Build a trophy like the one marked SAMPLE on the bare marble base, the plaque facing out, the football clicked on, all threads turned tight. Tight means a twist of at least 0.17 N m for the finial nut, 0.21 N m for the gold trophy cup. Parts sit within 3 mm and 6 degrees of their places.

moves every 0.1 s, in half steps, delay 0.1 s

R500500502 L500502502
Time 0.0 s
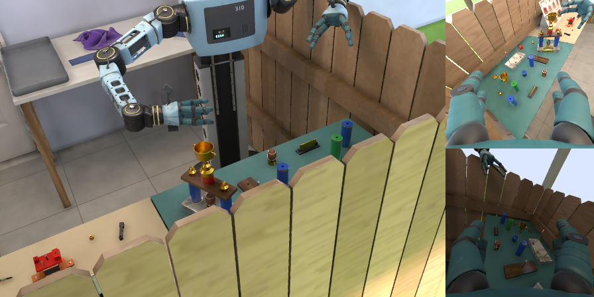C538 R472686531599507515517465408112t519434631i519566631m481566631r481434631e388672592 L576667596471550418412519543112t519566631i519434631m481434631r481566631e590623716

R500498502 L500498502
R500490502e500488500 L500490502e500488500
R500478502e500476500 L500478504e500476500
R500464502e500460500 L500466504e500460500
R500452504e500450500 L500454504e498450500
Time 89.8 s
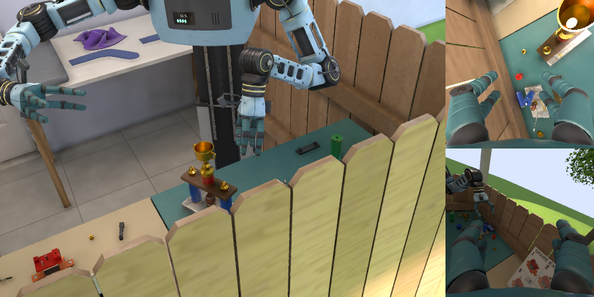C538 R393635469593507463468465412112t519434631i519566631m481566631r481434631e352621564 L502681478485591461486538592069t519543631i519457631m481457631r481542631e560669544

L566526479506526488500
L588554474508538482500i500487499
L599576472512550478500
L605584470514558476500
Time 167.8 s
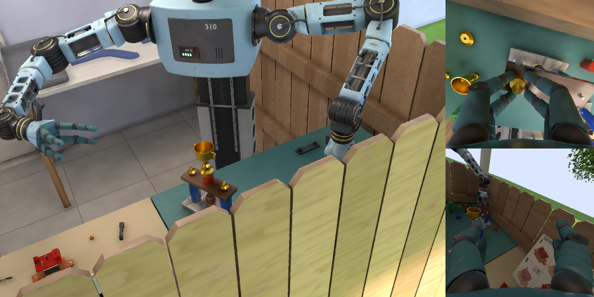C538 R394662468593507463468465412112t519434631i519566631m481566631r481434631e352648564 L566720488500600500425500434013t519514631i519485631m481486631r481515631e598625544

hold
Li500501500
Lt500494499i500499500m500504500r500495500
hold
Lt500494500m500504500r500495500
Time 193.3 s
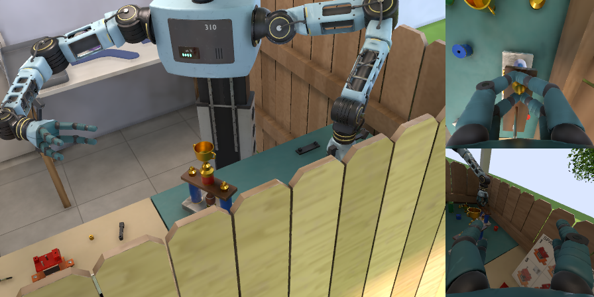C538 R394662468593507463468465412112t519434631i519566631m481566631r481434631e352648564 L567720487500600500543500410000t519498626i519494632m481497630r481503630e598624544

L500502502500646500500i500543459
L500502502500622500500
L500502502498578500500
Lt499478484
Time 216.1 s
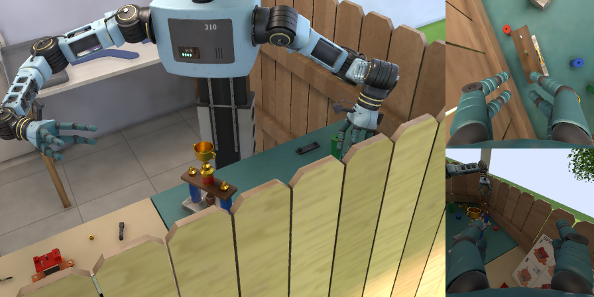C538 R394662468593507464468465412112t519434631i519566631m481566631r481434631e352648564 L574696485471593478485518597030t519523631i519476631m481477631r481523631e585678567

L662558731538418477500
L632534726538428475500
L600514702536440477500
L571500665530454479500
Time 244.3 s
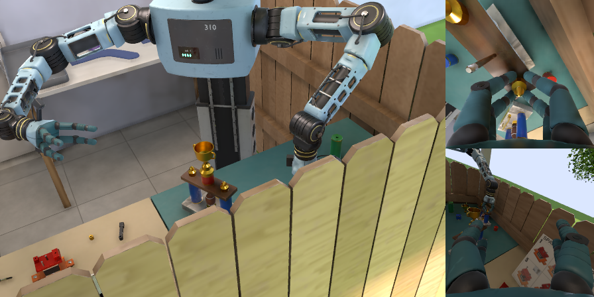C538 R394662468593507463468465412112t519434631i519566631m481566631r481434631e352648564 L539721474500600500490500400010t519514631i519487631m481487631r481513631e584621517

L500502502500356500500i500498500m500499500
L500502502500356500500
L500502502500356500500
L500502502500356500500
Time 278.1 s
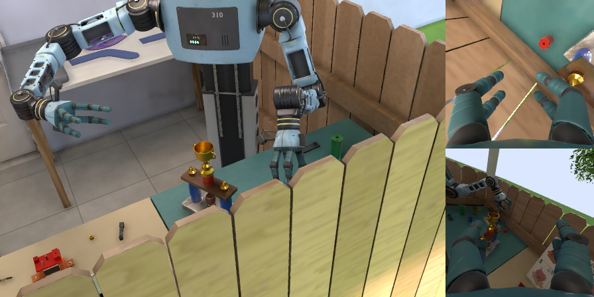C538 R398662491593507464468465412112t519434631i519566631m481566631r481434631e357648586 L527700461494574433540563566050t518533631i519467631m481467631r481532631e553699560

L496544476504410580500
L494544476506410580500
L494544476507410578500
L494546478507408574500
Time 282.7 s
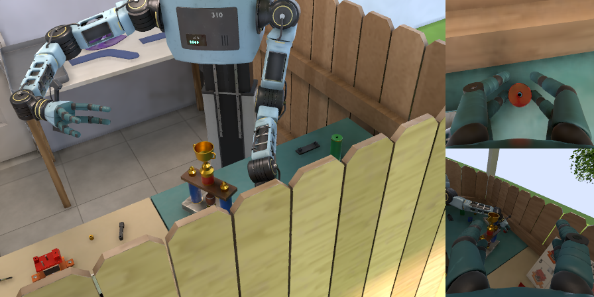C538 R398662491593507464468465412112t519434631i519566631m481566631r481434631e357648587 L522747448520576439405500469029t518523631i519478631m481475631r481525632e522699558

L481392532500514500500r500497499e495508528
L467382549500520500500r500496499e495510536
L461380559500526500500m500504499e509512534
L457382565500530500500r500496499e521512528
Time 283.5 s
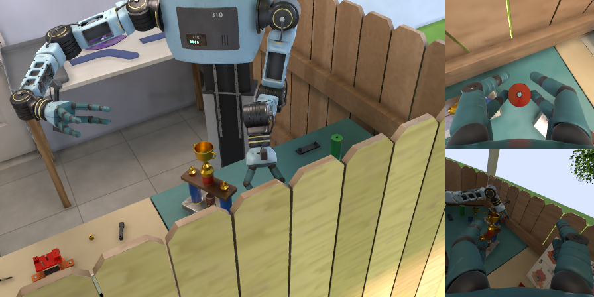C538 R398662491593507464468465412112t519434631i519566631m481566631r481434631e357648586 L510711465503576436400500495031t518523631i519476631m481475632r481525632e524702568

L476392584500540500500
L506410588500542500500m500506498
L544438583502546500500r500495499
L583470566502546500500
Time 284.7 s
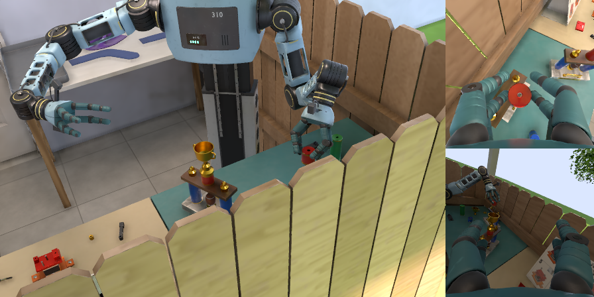C538 R398662491593507464468465412112t519434631i519566631m481566631r481434631e357648586 L544694483465577447416500555031t518524631i519476631m481476631r481525631e550702571

L542506477r500492498
hold
hold
hold
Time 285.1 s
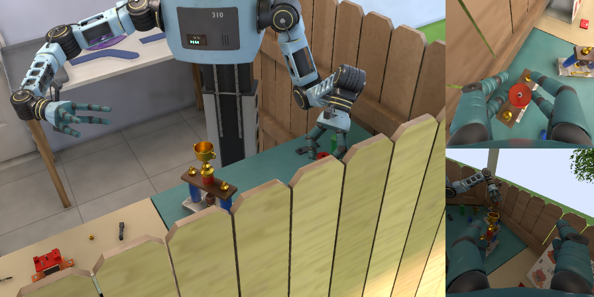C538 R398662491593507464468465412112t519434631i519566631m481566631r481434631e357648586 L551695479463577447417500556031t518524631i519476631m481476631r481525631e557700567

hold
Lm500508498r500491498
hold
Lm500508499
L502508502498502500500
L502514502r500491498
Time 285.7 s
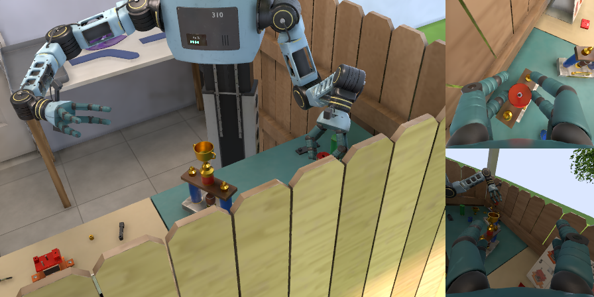C538 R398662491593507464468465412112t519434631i519566631m481566631r481434631e357648586 L551695479464577447417500556031t518524631i519476631m481476631r481524631e557700567

L502518502
L502518502m500509498
L502516502
L502516502
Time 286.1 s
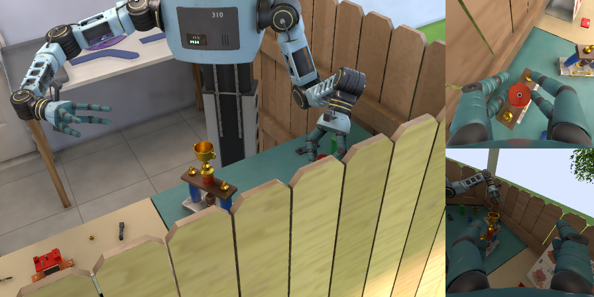C538 R398662491593507464468465412112t519434631i519566631m481566631r481434631e357648586 L551697479463576447418500557031t518524631i519476631m481475632r481524631e556700569

L502514502m500509497r500491497
L500514502
Lm500510497r500490497
hold
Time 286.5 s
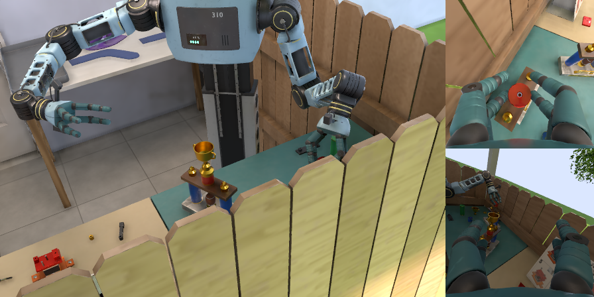C538 R398662491593507464468465412112t519434631i519566631m481566631r481434631e357648586 L551699479463576447418500557031t518524631i519476631m481476631r481524631e556701570

L502504502r500490498
hold
hold
hold
L500526502m500510497
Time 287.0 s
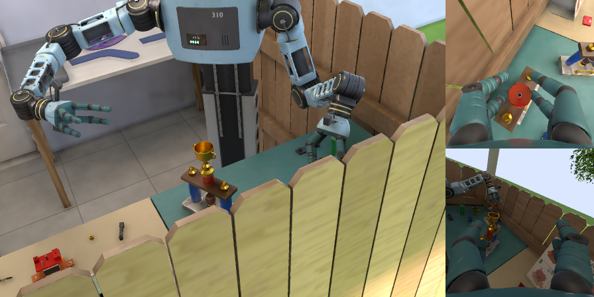C538 R398662491593507464468465412112t519434631i519566631m481566631r481434631e357648586 L551700479463576447418500557031t518524631i519476631m481476631r481524631e556701570

L500550502
L500570502r500489497
L502572502m500510497
L502560502
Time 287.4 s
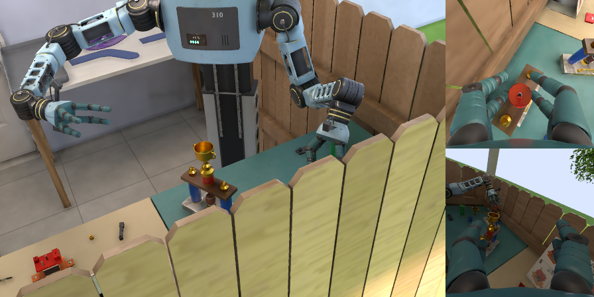C538 R398662491593507464468465412112t519434631i519566631m481566631r481434631e357648586 L551706478463576447418500557031t518524631i519476631m481476631r481524631e554701573

L502540502
L502522502
Lr500488497
Lm500511498
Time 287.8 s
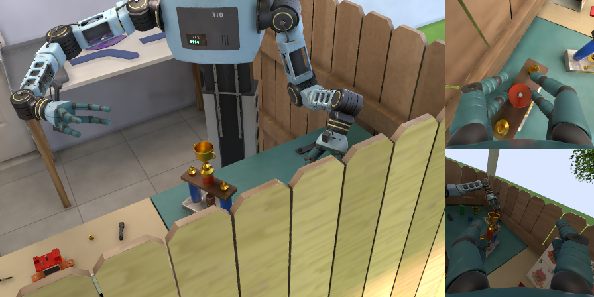C538 R398662491593507464468465412112t519434631i519566631m481566631r481434631e357648586 L551714478463576447418500557031t518524631i519476631m481476631r481524631e553702576

hold
hold
Lt500510500i500491500m500500498r500498498
Lm500499498r500500498
Li500492500m500497498r500502498
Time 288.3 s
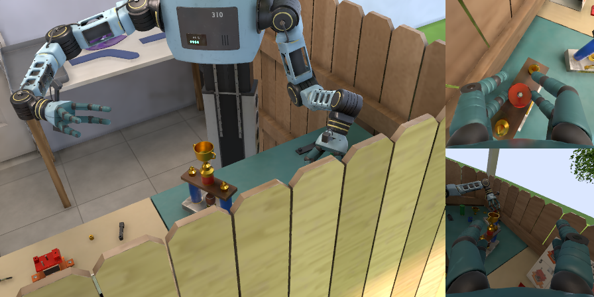C538 R398662491593507464468465412112t519434631i519566631m481566631r481434631e357648586 L551714478464576447418500557040t518529631i519473631m481475631r481525631e553702576

Lm500497500r500503499
Lm500495500r500504500
Lm500495501r500505501
L504484504m500495501r500505501
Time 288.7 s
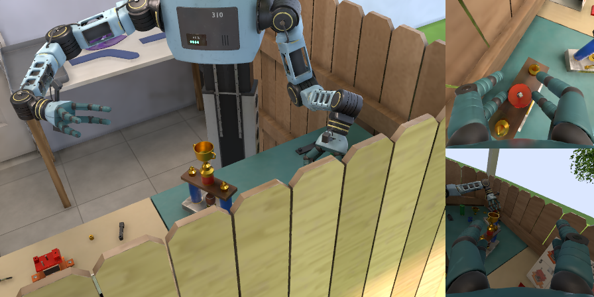C538 R398662491593507464468465412112t519434631i519566631m481566631r481434631e357648586 L551714478463576447418500557050t518533631i519467631m481471630r481528630e553702576

L508454506500500498500r500504501
L524436512504504484500
L548440519511506458500
L575458529519514436500
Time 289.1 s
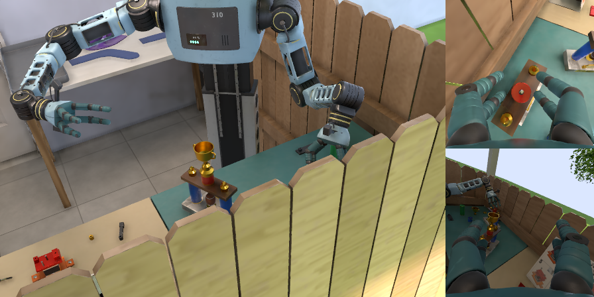C538 R398662491593507464468465412112t519434631i519566631m481566631r481434631e357648586 L554707479467578448418504558050t518533631i519467631m481467631r481532631e555701574

L597478536522526420500
L613498542522538414500
L623516548518550412500
L623540548510560414500
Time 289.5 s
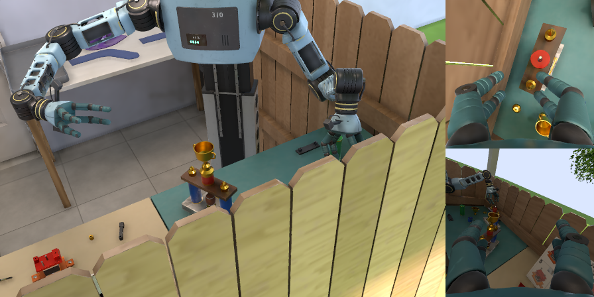C538 R398662491593507464468465412112t519434631i519566631m481566631r481434631e357648586 L570704485498591460435530570050t518533631i519467631m481467631r481533631e570695572

L617564548502568416500
L605586544499574422500
L593604540499576426500
L585614536509576442500
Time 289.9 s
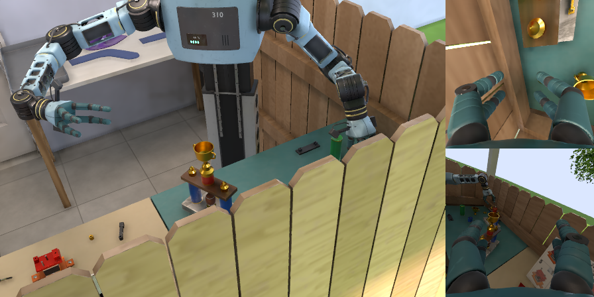C538 R399662491593507464468465412112t519434631i519566631m481566631r481434631e357648586 L589714492524587457484547587050t518533631i519467631m481467631r481533631e581688587

L579622533529572461500
L575616529550566485500
L566606523562554507500
L556590517566544523500
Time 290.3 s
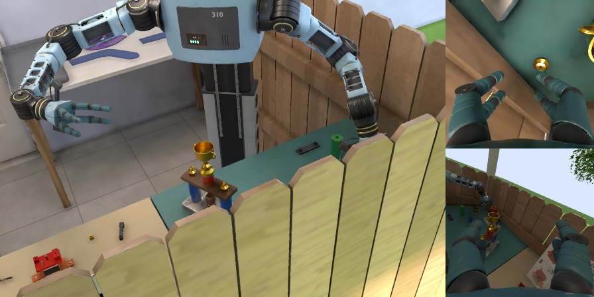C538 R398662491593507464468465412112t519434631i519566631m481566631r481434631e357648586 L601733497525589462530531590050t518533631i519467631m481467631r481533631e587680596

L544574513565532531500
L532562507555524531500
L520554506540514525500
L510542504524508518500
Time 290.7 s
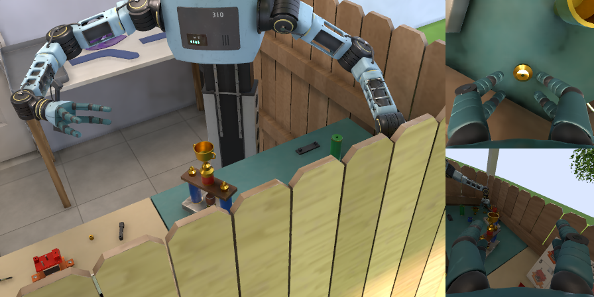C538 R399662491593507464468465412112t519434631i519566631m481566631r481434631e357648586 L608747499505600492544505590050t518533631i519467631m481467631r481533631e594674579

L504526502
hold
hold
hold
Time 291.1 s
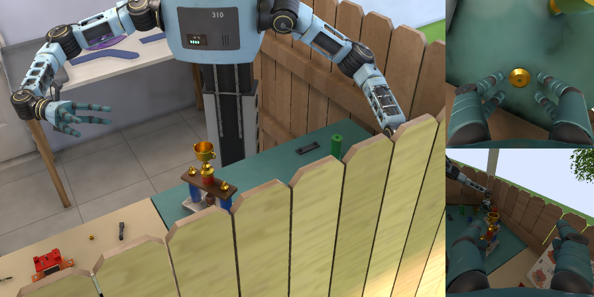C538 R399662491593507464468465412112t519434631i519566631m481566631r481434631e357648586 L609751500500600500546500589050t518533631i519467631m481467631r481533631e593674571

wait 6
Lt500501501i500498501m500498501r500502501
Lt500509502i500490502m500490502r500510502
Lt500521502i500479502m500479502r500521502
Lt500525500i500472500m500472500r500528500
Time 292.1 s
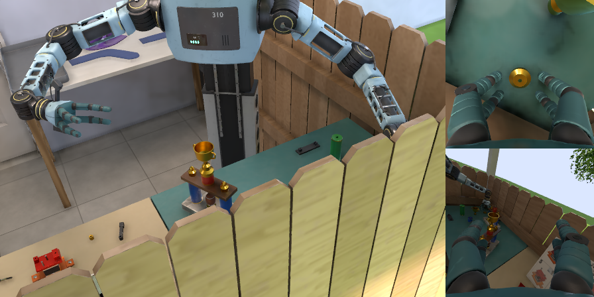C538 R399662491593507464468465412112t519434631i519566631m481566631r481434631e357648586 L609751500500600500546500589061t518539632i519462633m481462632r481538632e592674571

Lt500523498i500476498m500476498r500524498
hold
hold
hold
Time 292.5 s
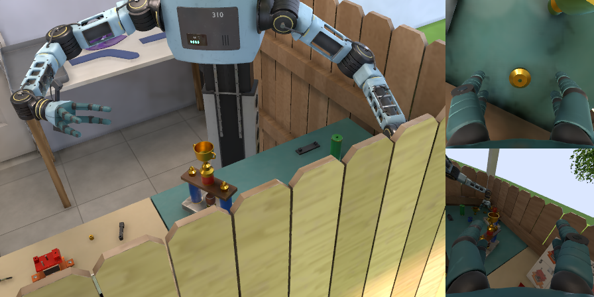C538 R399662491593507464468465412112t519434631i519566631m481566631r481434631e357648586 L609751500500600500546500589112t518565631i519436632m481436632r481564631e592674571

hold
L500506502t500488500i500511500m500512500r500488500
L498510502
L498514502500498500500t500489500i500511500m500511500r500489500
L498518502t500490499i500510499m500510499r500490499
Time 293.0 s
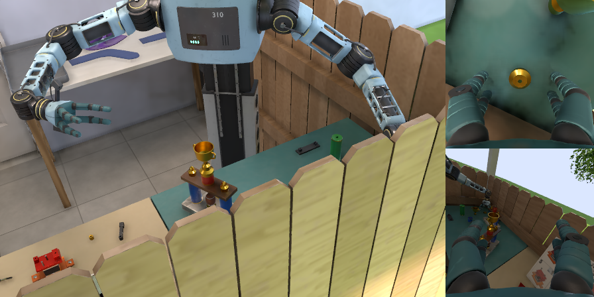C538 R399662491593507464468465412112t519434631i519566631m481566631r481434631e357648586 L609752500500600500546500589095t518555631i519444632m481445632r481555632e592674571

L500520504t500489498i500510499m500511499r500489498
L498520504t500489493i500511496m500511494r500489494
L498520502t500485485i500512488m500513487r500486486
L498518502t500485483i500517482m500516482r500484483
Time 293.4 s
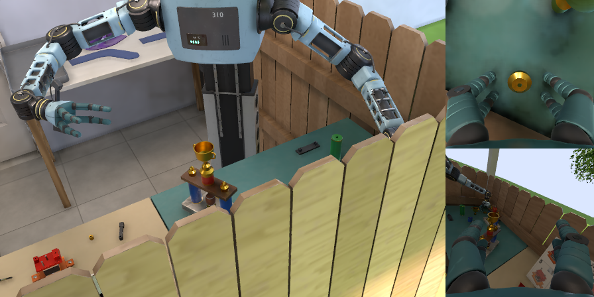C538 R399662491593507464468465412112t519434631i519566631m481566631r481434631e357648586 L608755500500600500545500589069t518541627i519456629m481457628r481542628e591676570

L500520502t500489488i500514485m500513486r500487486
L500520502t500501500i500502498m500502498r500498498
L500520502t500498498i500503496m500503496r500497496
L500518502t500497498i500502499m500502499r500498499
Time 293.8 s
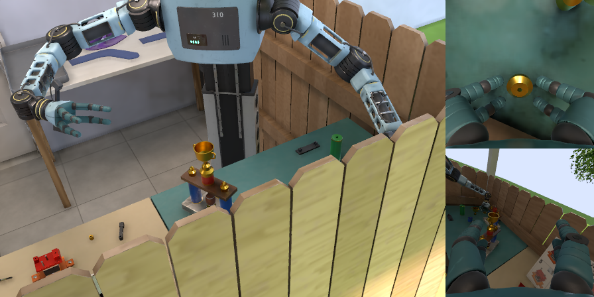C538 R399662491593507464468465412112t519434631i519566631m481566631r481434631e357648586 L608758500500600500545500589045t519531615i519469616m481469616r481530615e590677570

L500518502t500495497i500505498m500505498r500495498
L500518502t500500499i500500499m500501499r500499499
L500518502t500498500i500504498m500504498r500496498
L500516502t500500499i500499500m500500499r500501500
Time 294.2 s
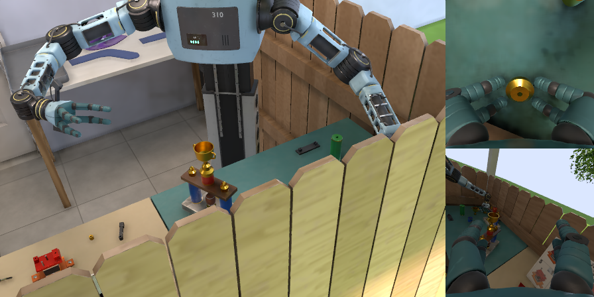C538 R399662491593507464468465412112t519434631i519566631m481566631r481434631e357648586 L608760500500600500545500589038t519527612i519473613m481473613r481527613e589678569

Lt500498499i500503499m500503499r500498499
Lt500502500i500499500m500498500r500502500
Li500499500r500503500
Li500498500m500497500
hold
Lm500497501r500503501
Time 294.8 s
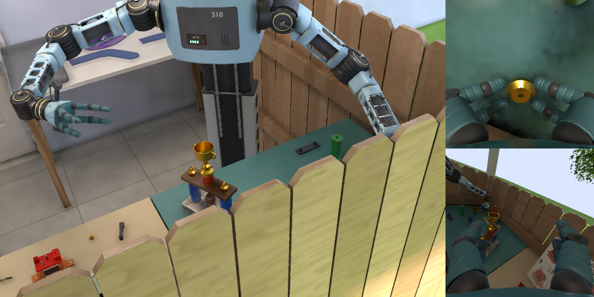C538 R398662491593507464468465412112t519434631i519566631m481566631r481434631e357648586 L608761500500600500545500589036t519526611i519474611m481474611r481526611e589678568

Lt500497498i500503498m500503498r500497498
hold
Lt500497499i500504499r500496499
Lt500495500i500505500m500505500r500495500
Li500505500m500505500r500495500
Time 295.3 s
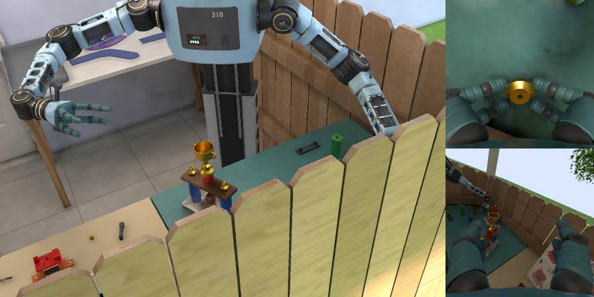C538 R398662491593507464468465412112t519434631i519566631m481566631r481434631e357648586 L608761500500600500545500589030t519523609i519477609m481476609r481523609e589679568

Lt500495500i500505500m500505500r500495500
Lt500500501i500499500m500505500r500500501
Lt500499499i500502499m500502499r500498499
Li500503498m500502498r500497498
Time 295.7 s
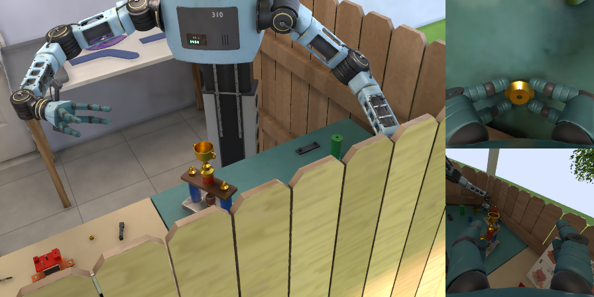C538 R398662491593507464468465412112t519434631i519566631m481566631r481434631e357648586 L608761500500600500545500589024t519519609i519479609m481481609r481520609e589679568

hold
L500502502m500502499
L500494502
L500486502
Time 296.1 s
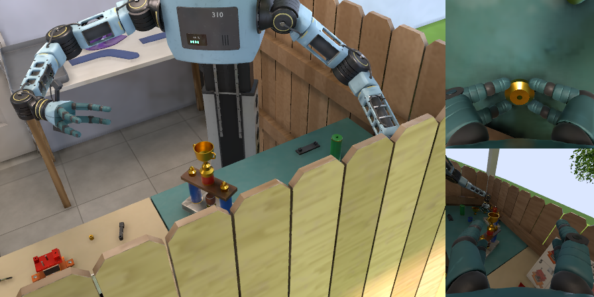C538 R399662491593507464468465412112t519434631i519566631m481566631r481434631e357648586 L608761500500600500545500589022t519519608i519480608m481480608r481519608e589679568

L500478502
L500480502
L500488502
hold
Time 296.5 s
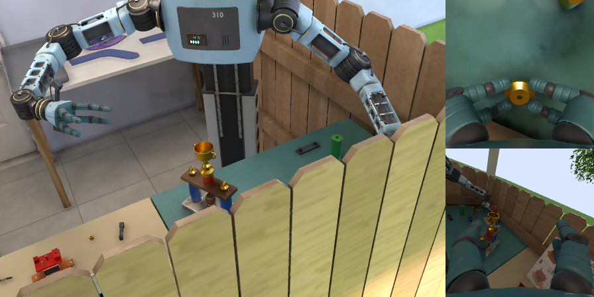C538 R399662491593507464468465412112t519434631i519566631m481566631r481434631e357648586 L608758500500600500545500589023t519519608i519480608m481480608r481519608e590677569

hold
hold
hold
L498470500
L494438500500504500500
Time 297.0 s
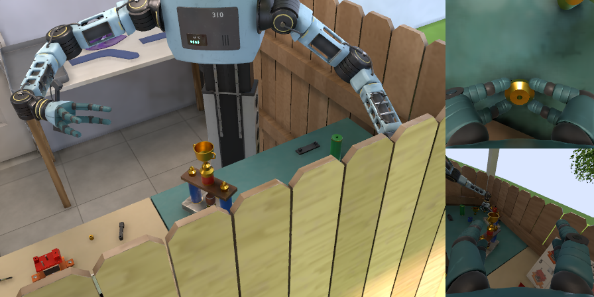C538 R399662491593507464468465412112t519434631i519566631m481566631r481434631e357648586 L608758500500600500545500589023t519519608i519480608m481480608r481519608e590677569

L480408494500510498500
L462394489500518500500
L448386483500524500500
L438386481500528500500
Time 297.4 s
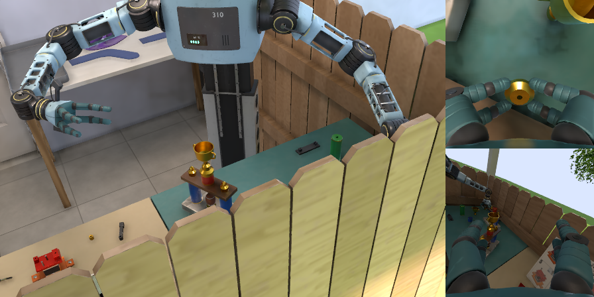C538 R399662491593507464468465412112t519434631i519566631m481566631r481434631e357648586 L606745499501600499549500587023t519519608i519480608m481480608r481519608e594672573

L434386479500532500500
L432388479500534500500
L430388479500538500500
L426392477502538500500
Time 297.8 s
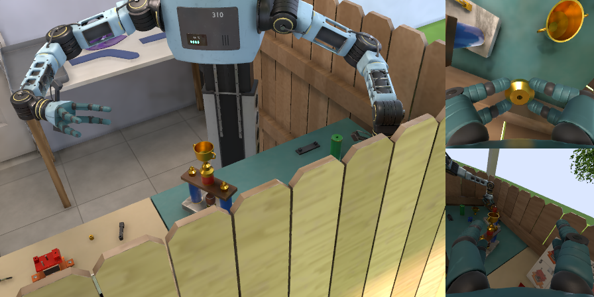C538 R399662491593507464468465412112t519434631i519566631m481566631r481434631e357648586 L596727495501600499563500578023t519519608i519480608m481481608r481519608e597666572

L417400474502538500500
L405414470500538502500
L395438466500536502500
L387464464500534502500
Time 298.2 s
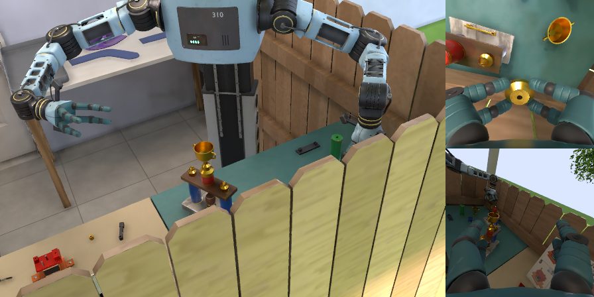C538 R399662491593507464468465412112t519434631i519566631m481566631r481434631e357648586 L582710490502600499578499562023t519519608i519480608m481481608r481519608e599660566

L383488462500528500500
L383506462500526500500
L395512466498518500500
L413512472498512502500
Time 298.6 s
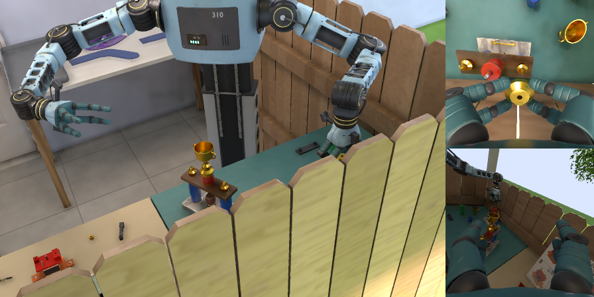C538 R399662491593507464468465412112t519434631i519566631m481566631r481434631e357648586 L564706484502600499588499548023t519519608i519480608m481481608r481519608e594662554

L446508483498506502500
L472506493
hold
hold
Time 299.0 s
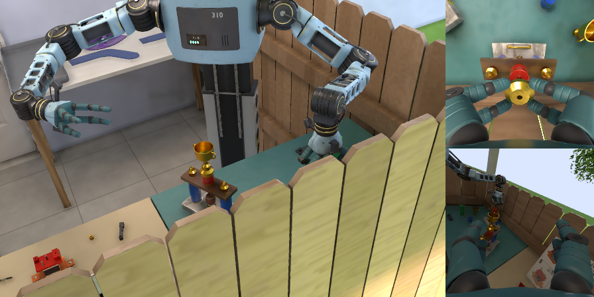C538 R398662491593507464468465412112t519434631i519566631m481566631r481434631e357648587 L553708480502600499590499544023t519519608i519480608m481481608r481519608e588667548

hold
Lt500498499i500501500r500498500
hold
hold
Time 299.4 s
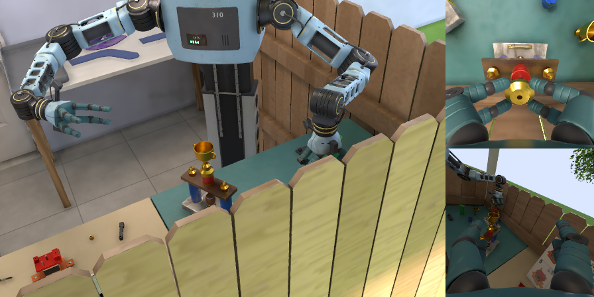C538 R399662491593507464468465412112t519434631i519566631m481566631r481434631e357648586 L553708480501600498590500543022t519519608i519480608m481480608r481519608e587667548

L502506504
L502512506498502500500
L502516506
L502516504
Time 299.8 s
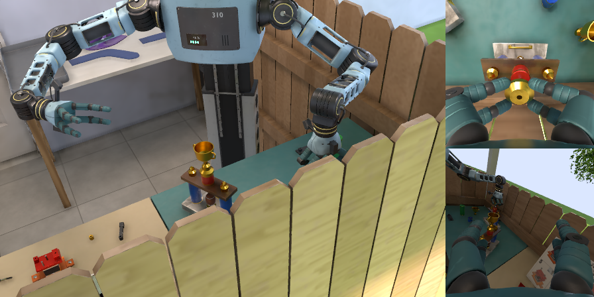C538 R399662491593507464468465412112t519434631i519566631m481566631r481434631e357648586 L553709480501600498590500543022t519519608i519480609m481480608r481519609e588667548

L502516502
L500514502
L500514502
L500514502
